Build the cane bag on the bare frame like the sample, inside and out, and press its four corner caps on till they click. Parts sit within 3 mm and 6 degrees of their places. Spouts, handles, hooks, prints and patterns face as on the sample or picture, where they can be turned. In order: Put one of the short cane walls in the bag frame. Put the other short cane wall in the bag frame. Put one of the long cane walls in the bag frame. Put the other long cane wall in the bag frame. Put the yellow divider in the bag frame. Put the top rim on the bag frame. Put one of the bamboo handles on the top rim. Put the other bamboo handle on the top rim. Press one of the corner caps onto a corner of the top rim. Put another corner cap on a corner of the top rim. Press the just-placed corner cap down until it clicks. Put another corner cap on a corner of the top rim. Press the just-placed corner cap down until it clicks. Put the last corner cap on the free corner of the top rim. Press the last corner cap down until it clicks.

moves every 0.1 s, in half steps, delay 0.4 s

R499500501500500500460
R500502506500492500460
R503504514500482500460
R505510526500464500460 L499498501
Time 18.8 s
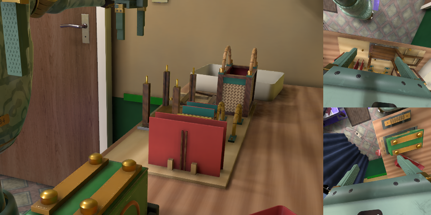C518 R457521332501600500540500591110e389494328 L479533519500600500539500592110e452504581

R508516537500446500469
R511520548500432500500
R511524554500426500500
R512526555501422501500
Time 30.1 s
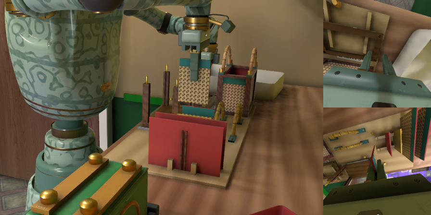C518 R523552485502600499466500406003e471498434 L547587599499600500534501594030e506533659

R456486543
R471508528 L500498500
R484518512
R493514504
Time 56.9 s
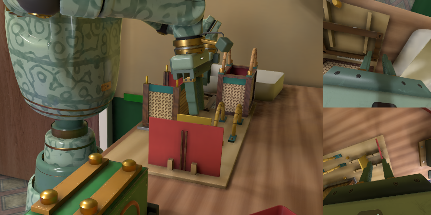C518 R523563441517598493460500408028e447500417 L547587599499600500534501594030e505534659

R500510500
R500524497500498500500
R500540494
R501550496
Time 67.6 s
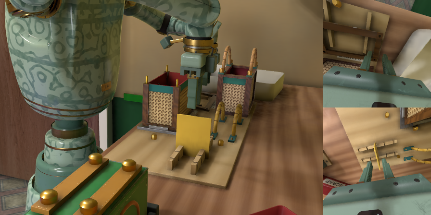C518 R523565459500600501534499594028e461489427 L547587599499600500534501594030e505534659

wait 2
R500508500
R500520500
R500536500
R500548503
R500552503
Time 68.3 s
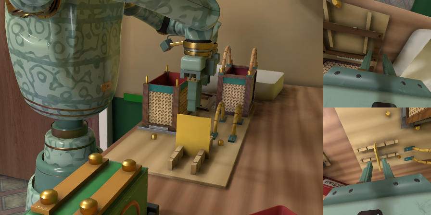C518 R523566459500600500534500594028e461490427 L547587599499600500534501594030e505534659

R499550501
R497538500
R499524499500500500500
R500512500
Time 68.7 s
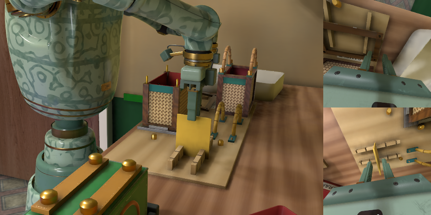C518 R523573459500600500535500594028e463494427 L547587599499600500534501594030e505534659

hold
hold
R497498500500500500472
hold
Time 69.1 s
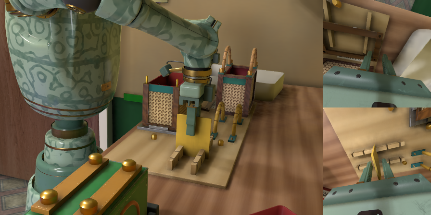C518 R523582459500600500535500594028e464499427 L547587599499600500534501594030e505534659

hold
R500500500
hold
hold
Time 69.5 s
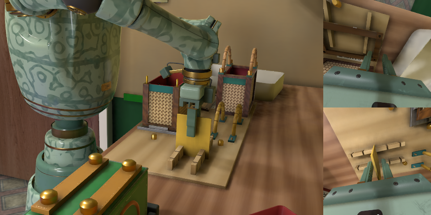C518 R523583459500600500534500594010e464499428 L547587599499600500534501594030e505534659

R500488500
R500474500
R499458501
R497444506
R497424514
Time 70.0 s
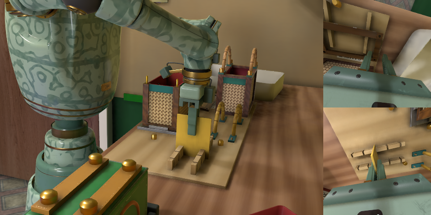C518 R523582459500600500534500594004e464499428 L547587599499600500534501594030e505534659

R497412523
R494410537
R489414549
R488424562
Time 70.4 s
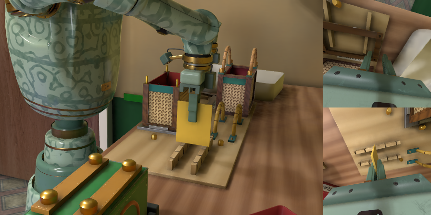C518 R523572460500600500535500594004e463495427 L547587599499600500534501594030e505534659

R486434572
R485444582
R485452587
R483460592
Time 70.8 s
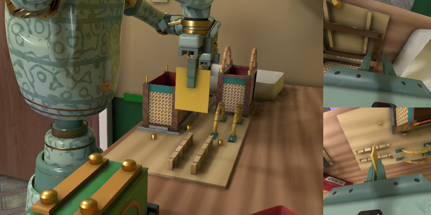C518 R521553469500600500535500594004e462484429 L547587599499600500534501594030e505534659

R482466593
R480476594
R482486596
R482496599
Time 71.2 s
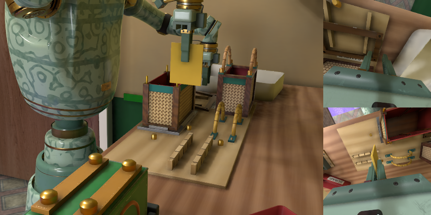C518 R518541488500600500535500594004e466476436 L547587599499600500534500594030e505534659

R482508596
R485522579
R489534558
R494536531
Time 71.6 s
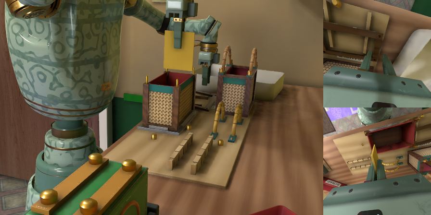C518 R514537509500600500535500594004e474472447 L547587599499600500534500594030e505534659

R496528513
R499516504
hold
hold
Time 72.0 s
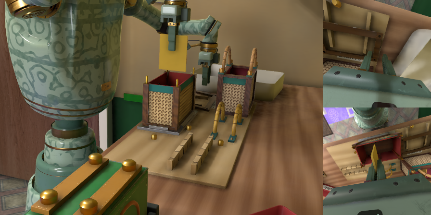C518 R511542524500600500534500594004e481475458 L547587599499600500534501594030e505534659

R499500499
hold
hold
hold
R500508500
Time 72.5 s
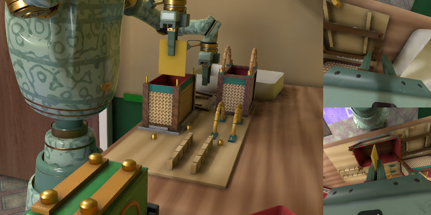C518 R511545525500600501534500594004e483477459 L547587599499600500534501594030e505534659

R497516500499500499500
R497520500
R499524501
R500526500
R499526499
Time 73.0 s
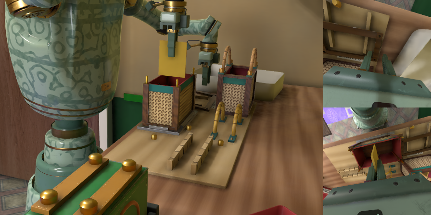C518 R511547525500600500534500594004e483477459 L547587599499600500534501594030e505534659

R497526500
R499528501
R500540500
R500554500
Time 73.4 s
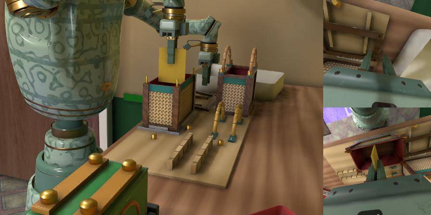C518 R511552525500600500534500594004e484480460 L547587599499600500534501594030e505534659

R500566500
R499572501
R497562500
R499544499
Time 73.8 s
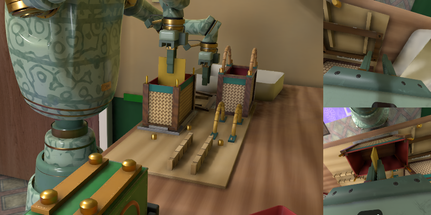C518 R510561525500600500534500594004e486484460 L547587599499600500534501594030e505534659

R499532499
R500522500
hold
R499504499
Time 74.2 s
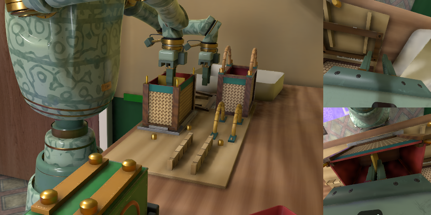C518 R511575525500600500534500594004e488493461 L547587599499600500534501594030e505534659

hold
hold
R500504500500500500524 L499512499
L499526499501498499500
L499536499
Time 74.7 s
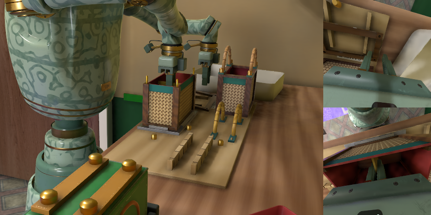C518 R511578525501600500534500594004e489496462 L547587599499600500534501594030e505534659

L499540499
L497534500
L500524500500500500500
L500512500
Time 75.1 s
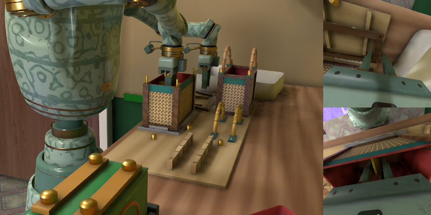C518 R511579525501600500534500594028e489497462 L547591599500600500534500594030e505536658

hold
hold
L499500501500500500470
hold
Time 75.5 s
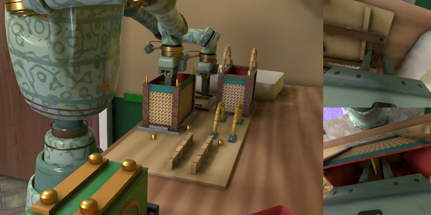C518 R511579525501600500534500594028e489496462 L547597599499600500534500594030e503540657

hold
hold
hold
hold
R499486499 L499488499
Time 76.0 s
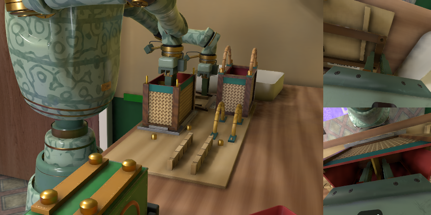C518 R511579525501600500534500594028e489496462 L547598599499600500534500594017e503540657

R500468500 L499472499
R504448499501506501500 L500454500
R511432497501516504506 L500440500
R523430492503530506500 L499420499
R534440489504542507500 L499406499e518456507
R545460487506556509500 L497398497e521458502
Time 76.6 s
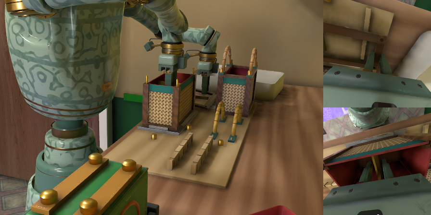C518 R511576525501600500534500594028e488494461 L547595599500600500534500594017e504538657

R555482485507568510500 L496398493
R560498484508572509500 L489406480
R562506484511574506500 L479416464
R562512484513574504500 L470436446
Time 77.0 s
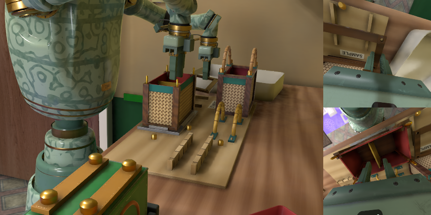C518 R516561524497600503554499584034e486488459 L547578599500600501534500594017e507530659

R562514484513572502500 L463460430
R565518484514574500500 L456482417
R565524484513572499500 L452498410
R555534485511562497500 L449506407e551496431
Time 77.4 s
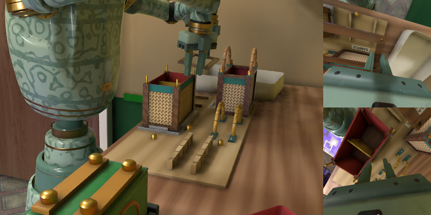C518 R529560520494599512590500544034e487492458 L544558595500600501534499594017e514521657

R543540489507548496500 L449510407e548496423
R524538493504530496500 L449510407e545504412
R510530499503512497500 L450510412e538510410
R503516500 L455510419
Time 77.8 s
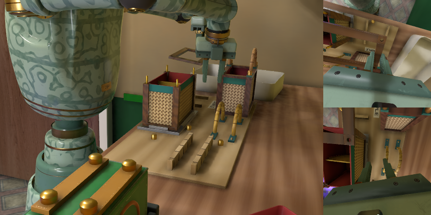C518 R543564517502597524600500490034e487500457 L535553578500600502533498594017e525520645

R500504500 L461508432496500501500
R499500501499500499500 L471506450
R499500501 L481504469
L492502483
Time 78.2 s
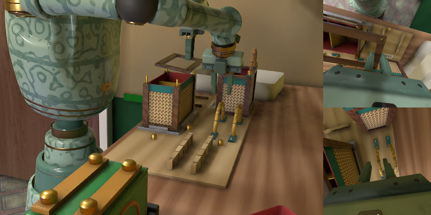C518 R549572515510596527594500466034e487507457 L524556558500600502533498594017e535520626

hold
hold
L499500501
hold
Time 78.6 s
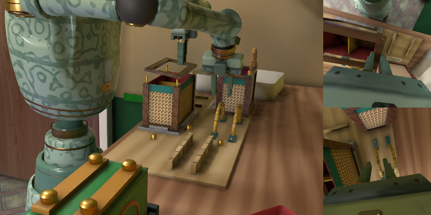C518 R549572515510596526594499466034e487507457 L518557547500600501533499594017e538520614

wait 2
L499504501499500499500
L497510503
L497514503499500499500e494520503
L497514503e494522503
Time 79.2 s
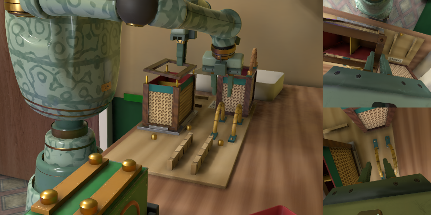C518 R549572515510596526594499466034e487507457 L518558546499600500534500594017e538521613

L497512503
L497512500
L497516500
L497518500
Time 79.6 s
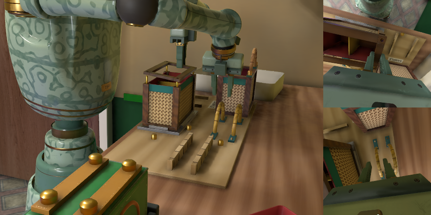C518 R549572515510596526594499466034e487507457 L518560546501600499534500594017e538523614

L499518501
L499520501
L499516501
hold
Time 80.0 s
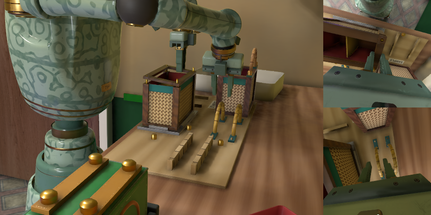C518 R549572515510596526594499466034e487507457 L518563546501600499534500594017e537526614

hold
R501510499 L500506500499500499500
R501522499501502501500 L503502500497502494500
R503532500
R501536499 L503502500497500494500
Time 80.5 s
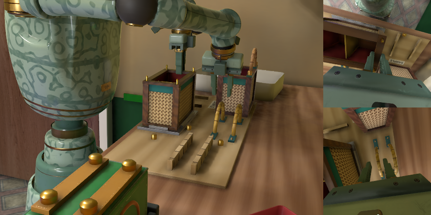C518 R549572515510596526594499466034e487507457 L518565546502600499533501594017e536528615

R500534500 L501502499499500496500
R500522500
R499512501
hold
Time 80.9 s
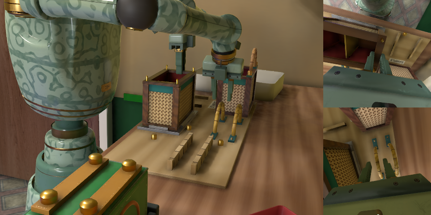C518 R550577515510596527594500465034e487510457 L518565546503600498534501594017e536528615

hold
R500498500500500500466 L501504501500500497513
hold
L500502500
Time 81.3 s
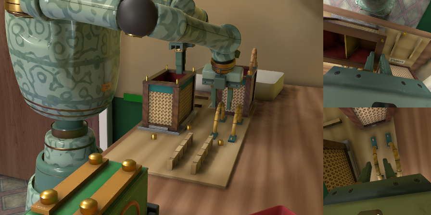C518 R550582515510596527594500465034e487513458 L518565546504600498534501594017e536528615

hold
hold
hold
R500486500 L501488504
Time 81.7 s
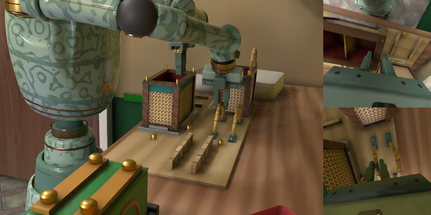C518 R550582515510596527594500465010e487513458 L518565546504600498534500594030e536528615

R499470501 L504474510
R496452501 L514462526e501474527
R493438501 L523458544500500503500e495472547
R487416504 L533460563501500504500e488470568
